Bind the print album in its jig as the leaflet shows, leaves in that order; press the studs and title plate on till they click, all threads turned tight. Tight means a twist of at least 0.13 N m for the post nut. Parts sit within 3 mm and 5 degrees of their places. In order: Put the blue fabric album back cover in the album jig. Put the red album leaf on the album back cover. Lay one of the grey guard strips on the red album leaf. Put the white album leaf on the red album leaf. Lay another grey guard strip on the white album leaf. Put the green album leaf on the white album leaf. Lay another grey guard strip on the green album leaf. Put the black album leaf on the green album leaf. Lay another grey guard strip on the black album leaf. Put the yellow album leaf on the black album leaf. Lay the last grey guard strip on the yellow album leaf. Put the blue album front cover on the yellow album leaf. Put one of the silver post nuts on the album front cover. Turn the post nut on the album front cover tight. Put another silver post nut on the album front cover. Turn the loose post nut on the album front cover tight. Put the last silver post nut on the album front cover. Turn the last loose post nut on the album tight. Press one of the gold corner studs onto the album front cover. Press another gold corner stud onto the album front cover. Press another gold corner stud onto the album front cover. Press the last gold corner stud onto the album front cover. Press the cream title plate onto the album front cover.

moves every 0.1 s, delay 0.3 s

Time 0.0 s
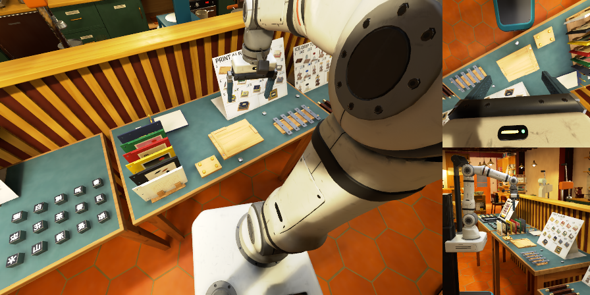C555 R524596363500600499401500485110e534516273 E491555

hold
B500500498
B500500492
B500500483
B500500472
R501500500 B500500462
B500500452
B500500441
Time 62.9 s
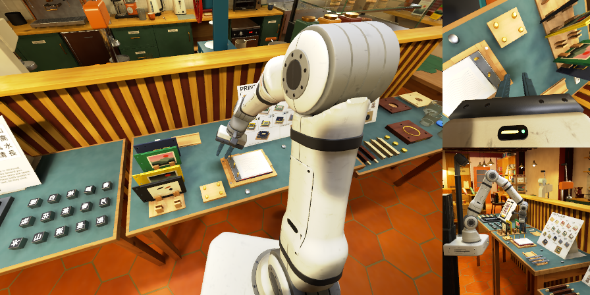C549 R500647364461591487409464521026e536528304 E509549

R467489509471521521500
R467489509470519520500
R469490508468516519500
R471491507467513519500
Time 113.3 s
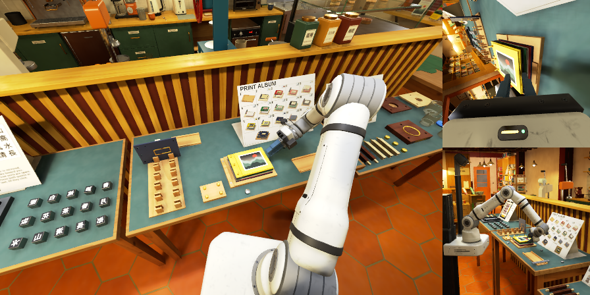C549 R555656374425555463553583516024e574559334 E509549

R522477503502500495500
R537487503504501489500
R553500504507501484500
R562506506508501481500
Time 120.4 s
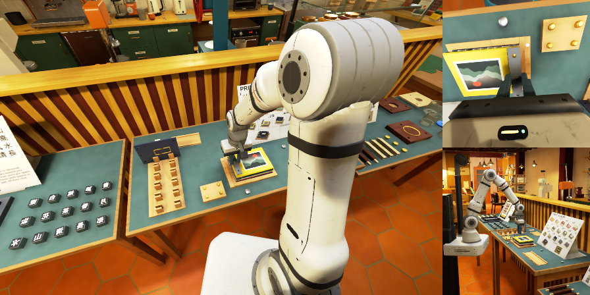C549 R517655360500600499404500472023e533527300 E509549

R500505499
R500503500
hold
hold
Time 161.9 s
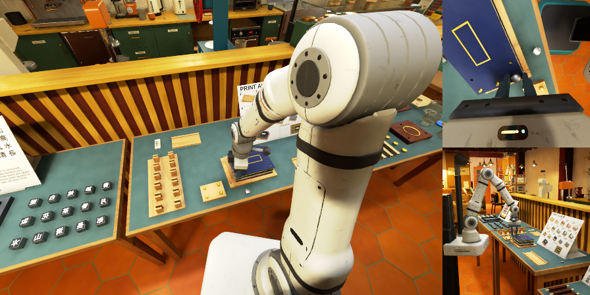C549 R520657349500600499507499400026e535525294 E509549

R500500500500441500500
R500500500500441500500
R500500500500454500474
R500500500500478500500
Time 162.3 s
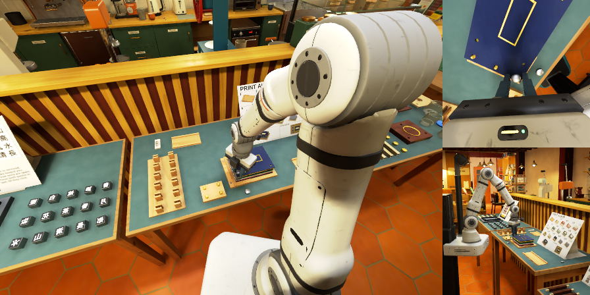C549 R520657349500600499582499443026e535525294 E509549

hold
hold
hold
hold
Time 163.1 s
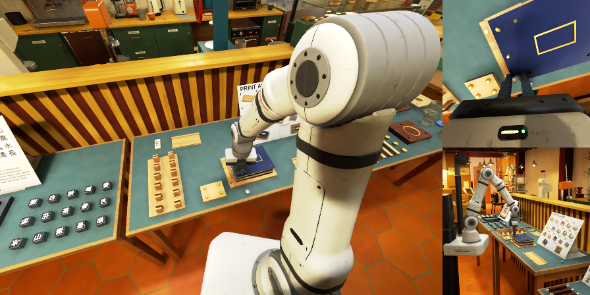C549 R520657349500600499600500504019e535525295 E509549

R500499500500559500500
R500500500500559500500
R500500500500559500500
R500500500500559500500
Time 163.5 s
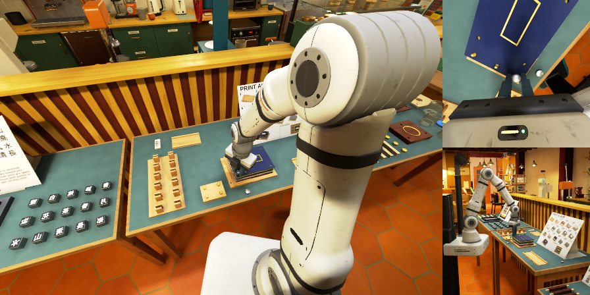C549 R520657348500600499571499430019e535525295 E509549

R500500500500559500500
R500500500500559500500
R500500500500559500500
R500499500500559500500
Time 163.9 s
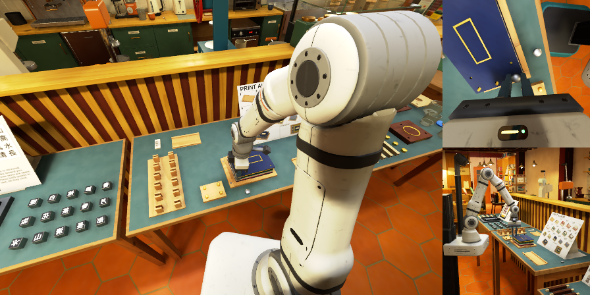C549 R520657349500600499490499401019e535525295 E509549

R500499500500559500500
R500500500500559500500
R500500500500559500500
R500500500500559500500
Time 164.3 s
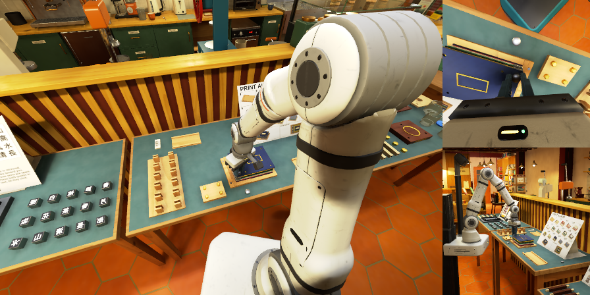C549 R520657348500600499416500446019e535525294 E509549

R500500500500560500500
R500499500500560500500
R500499500500559500500
R500500500500559500500
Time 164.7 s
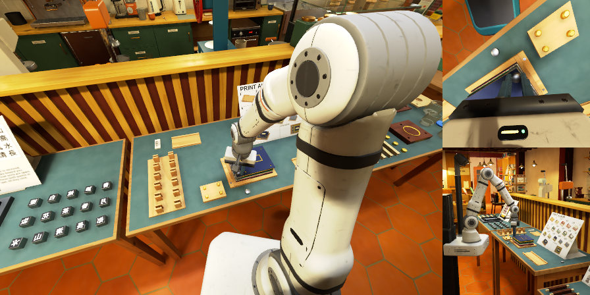C549 R520657349500600500405500532019e535525295 E509549

R500500500500559500500
R500500500500559500500
R500500500500559500500
R500500500500559500500
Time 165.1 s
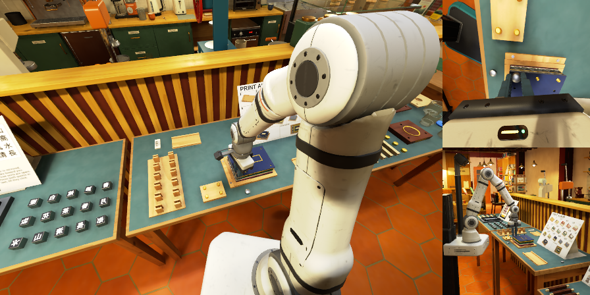C549 R520657349501600499466501594019e535525295 E509549

R500500500500559500500
R500500500500559500500
R500499500500546500500
R500499500500522500500
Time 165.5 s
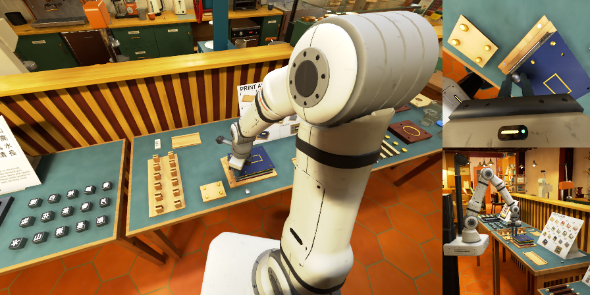C549 R520657349501600499552501586019e535525295 E509549

R500499500500506500500
hold
hold
R500499500500500500510
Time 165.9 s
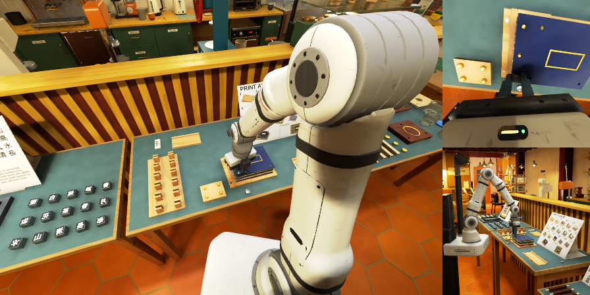C549 R520657349500600499588500548019e535525295 E509549

R500499500500500500507
hold
hold
R500500499500487500500
R500500499500463500500
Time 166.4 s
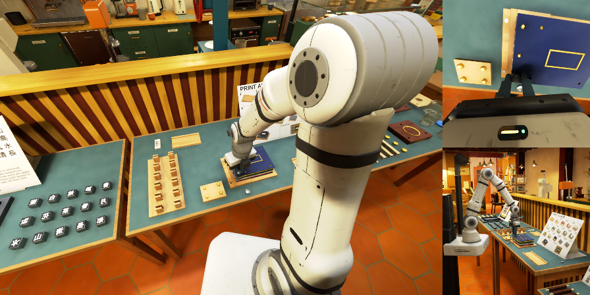C549 R520657349500600499588500547026e535525295 E509549

R500500500500447500500
R500500500500443500500
R500500500500442500500
R500499500500441501500
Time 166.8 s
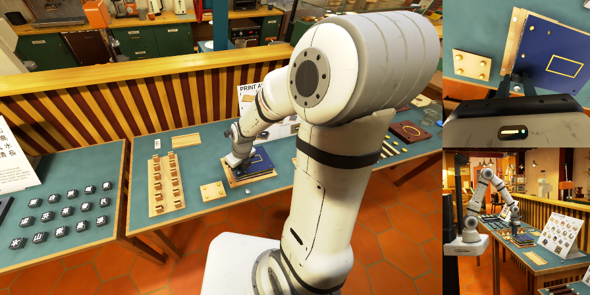C549 R520657348501600499573500568026e535525295 E509549

R500499500500442501500
R500500500500442500500
R500500500500442500500
R500500500500442500500
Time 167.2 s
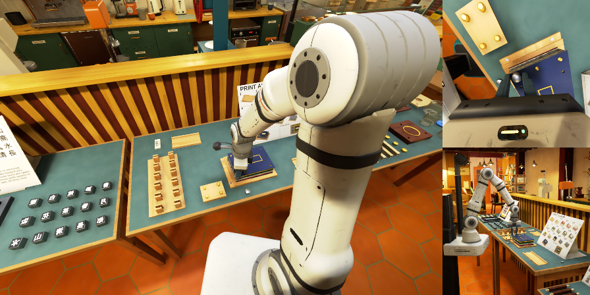C549 R520657348500600499494501600026e535525294 E509549

R500500500500442500500
R500500500500442500500
R500499500500442500500
R500499500500442500500
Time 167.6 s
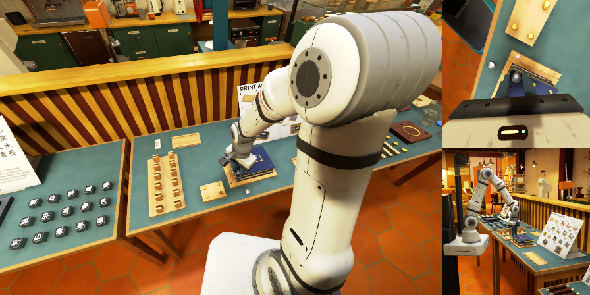C549 R520657348500600499420500559026e535525294 E509549

R500500500500442500500
R500500500500441500500
R500500500500441500500
R500500499500442500500
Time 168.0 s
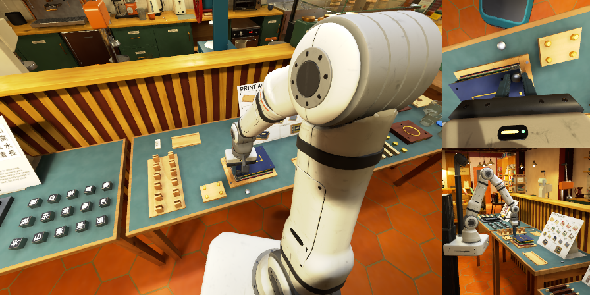C549 R520657349500600499403500476026e535525294 E509549

R500500500500442500500
R501500500501442500500
R501500500501442500500
R500499500500442500500
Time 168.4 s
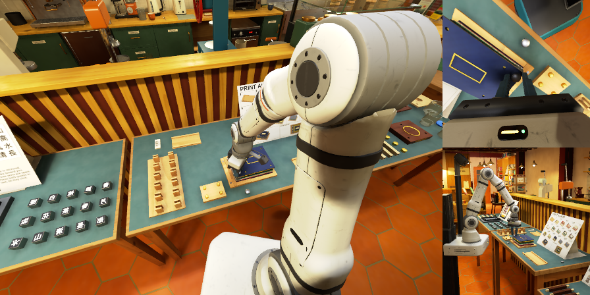C549 R520657348500600499457499410026e535525295 E509549

R499499500500455500474
R500500500500479500500
R500500500500495500500
R500500500
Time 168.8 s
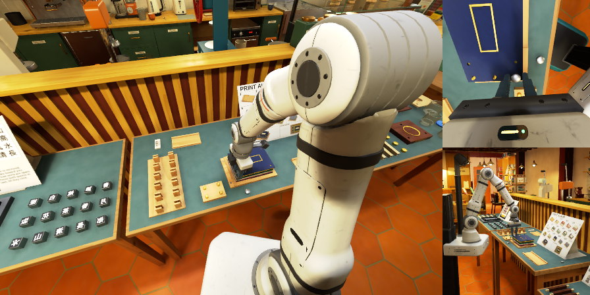C549 R520657349500600499543499410026e535525294 E509549

hold
hold
R500500500500513500500
R500500500500537500500
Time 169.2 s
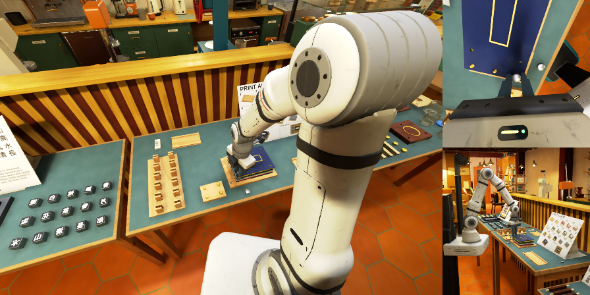C549 R520657348500600499559499419019e535525294 E509549

R500500500500553500500
R500500500500558500500
R500500500500559500500
R500500500500559500500
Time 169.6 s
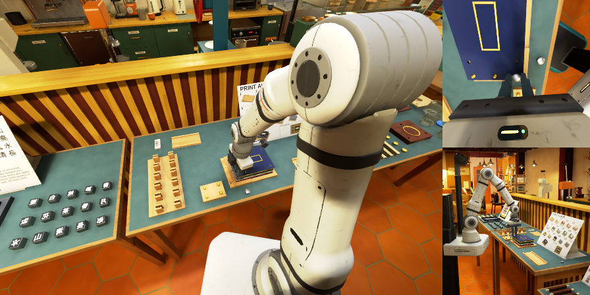C549 R520657348500600499526499404019e535525294 E509549

R500500500500559500500
R500500500500559500500
R500500499500559500500
R500500499500559500500
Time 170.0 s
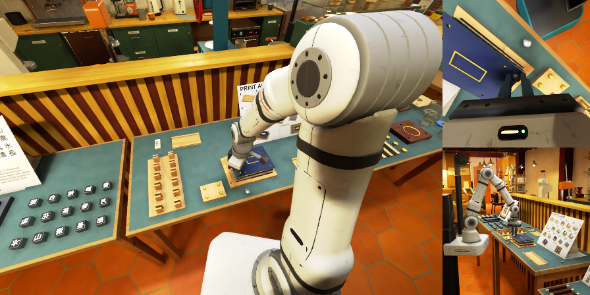C549 R520657349500600499442500419019e535525294 E509549

R500500499500559500500
R500500500500559500500
R500500500500559501500
R500500500500559501500
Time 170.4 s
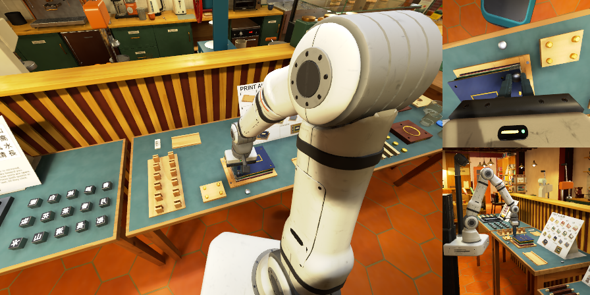C549 R520657348500600500400500494019e535524294 E509549

R500500500500560500500
R500500500500560500500
R500500500500560500500
R500500500500560500500
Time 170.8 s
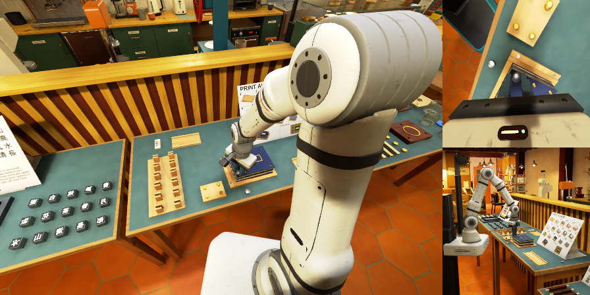C549 R520657349500600500432501574019e535525294 E509549

R500500500500546500500
R500500500500523500500
hold
hold
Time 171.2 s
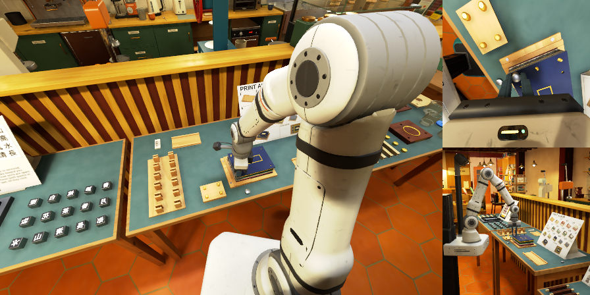C549 R520657349501600499512501599019e535525295 E509549

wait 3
R500501499
hold
hold
R500501499500524500500
R500501499500543500500
R500501499500532500500
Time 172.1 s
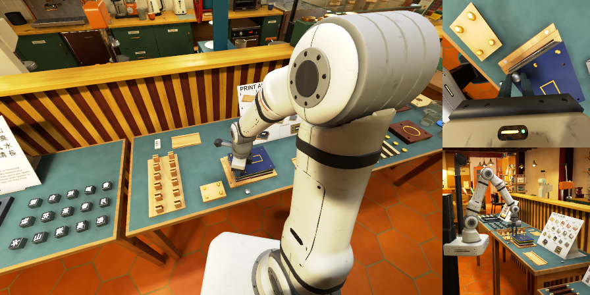C549 R520657349501600499524501597019e535525295 E509549

R500501499500512500500
hold
hold
R500501499500523500500
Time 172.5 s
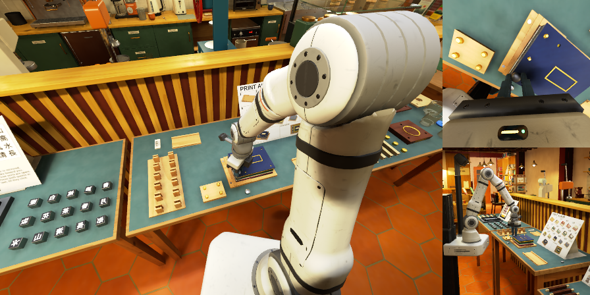C549 R520657349500600499561500579020e535525295 E509549

R500501499500543500500
R500500499500531500500
R500500500500512500500
hold
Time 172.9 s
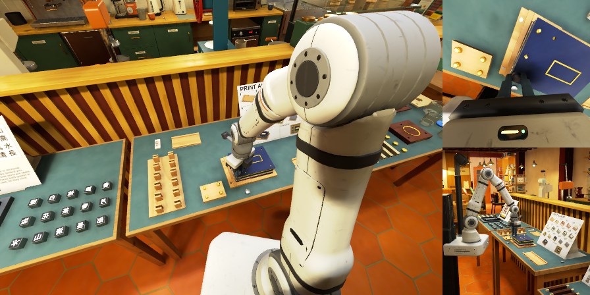C549 R520657348501600499578500563019e535525295 E509549

hold
hold
hold
hold
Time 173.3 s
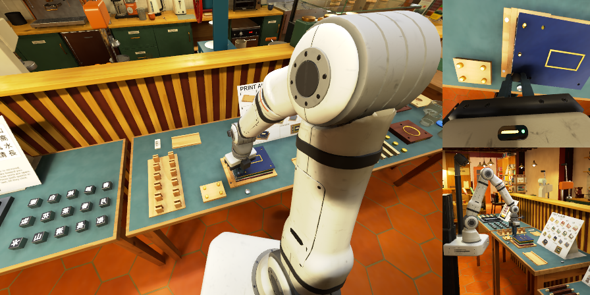C549 R520657348501600499588500548019e535525295 E509549

R500500501
hold
hold
R500500501500500500510
R500500501500500500507
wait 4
R500500500500487500500
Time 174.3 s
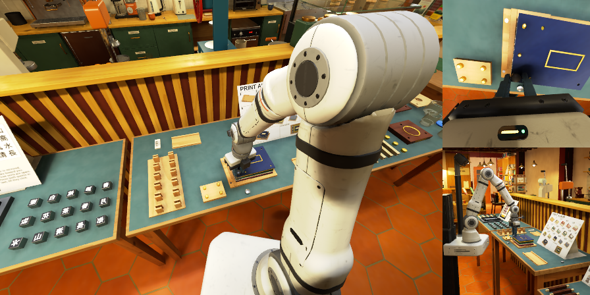C549 R520657349501600499588500548026e535525295 E509549

R500500500500465500500
R500500500500449500500
R500499500500444500500
R500499500500443500500
R500500500499443500500
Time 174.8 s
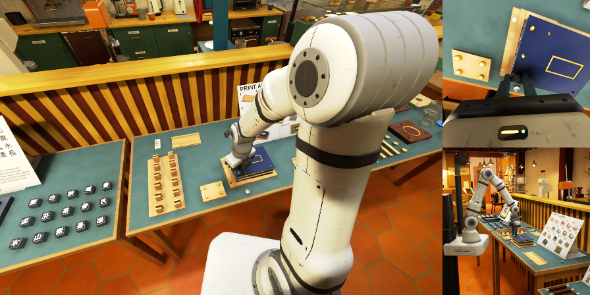C549 R520658349501600499574500568026e535525295 E509549

R500500500499443500500
R500500500500443500500
R500499499500444500500
R500500500500444500500
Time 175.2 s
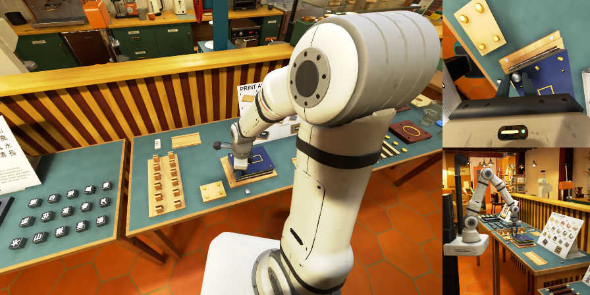C549 R520657349501600499497501600026e535525295 E509549

R500500500500443500500
R500500500500443500500
R500500500500456500474
R500500500500479500500
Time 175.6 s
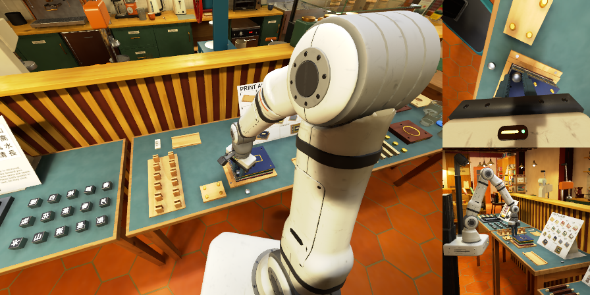C549 R520657349501600499423501563026e535525295 E509549

hold
hold
hold
hold
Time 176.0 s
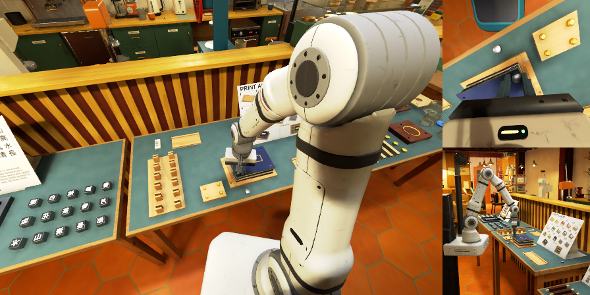C549 R520658349500600500400500507020e535525295 E509549

R500499500500512500500
R500499500500535500500
R500499500500538500500
R501500500500521500500
hold
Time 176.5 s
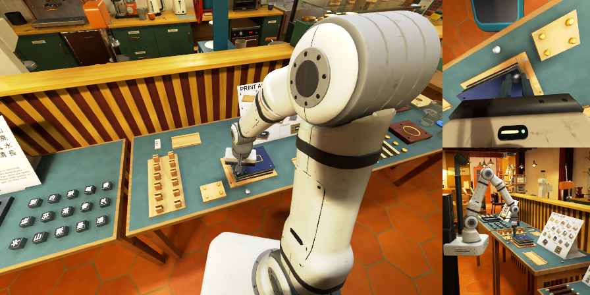C549 R520657349500600500401500514019e535525295 E509549

hold
R501500500500501500514
hold
hold
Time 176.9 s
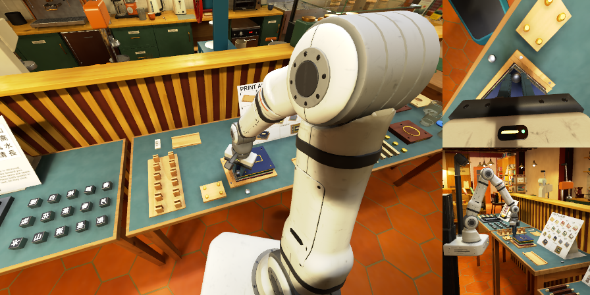C549 R520657349500600500411500546020e535525295 E509549

hold
R500498500
R500487500
R500476499500498500500
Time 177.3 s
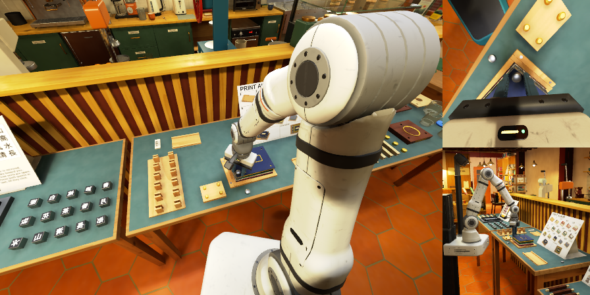C549 R520657349500600500412500547034e535525295 E509549

R502477495500490500500
R505484493500480500500
R507491491499469500500
R507496490499462500500
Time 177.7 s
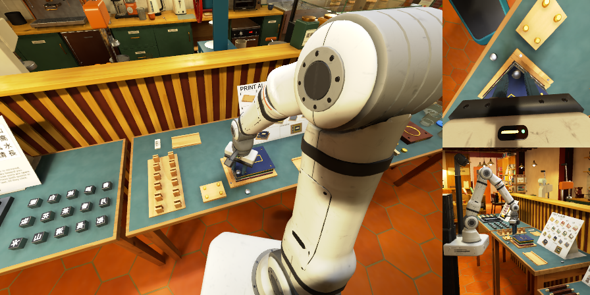C549 R520652349500600500411500546034e536523290 E509549

R507498489500460500500
R508499488500459500500
R508499487500459500500
R508500488500459500500
